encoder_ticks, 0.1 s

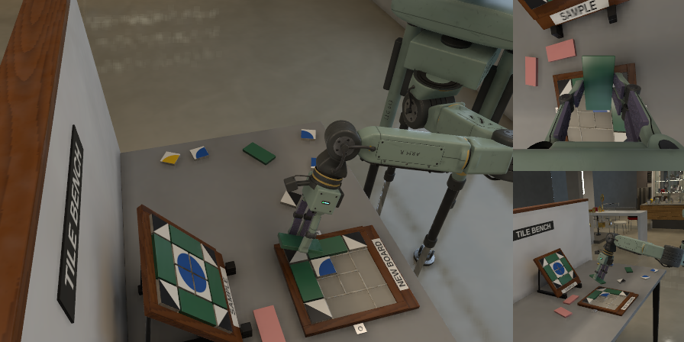R joints -50 108 80 106 89 79 -11, 788 -63 116, 41 -5 -91, -69 -67 -27, 47. Torso joints 615. Base. Camera 1327 211 885, -58 -44 -69, -60 80 0
1482,3278,2958,3252,3058,2949,1919,47,615,0,0,2048

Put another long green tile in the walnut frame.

1463,3277,2970,3171,2992,3014,1994,40,615,0,0,2048
